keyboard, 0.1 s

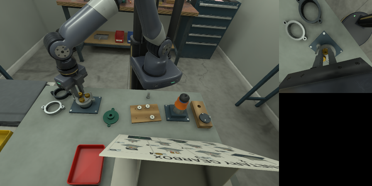R -242 444 376, 0 100 0, 46 0 89, 18. Base. Camera 522, 5 75 66, 100 -7 0

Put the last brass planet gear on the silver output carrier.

> f1 x9
